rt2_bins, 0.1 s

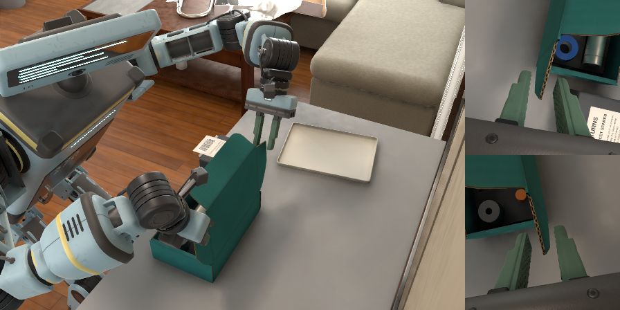R 580 -165 192, 4 47 -88, 100 1 4, 26. L 577 150 195, 4 -47 -88, -100 -3 -4, 25. Base. Camera 957 -694 949, -37 67 -65, 88 47 -2

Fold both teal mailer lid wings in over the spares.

0 128 128 128 129 129 110 225 128 128 128 127 127 146 228 128 128 128
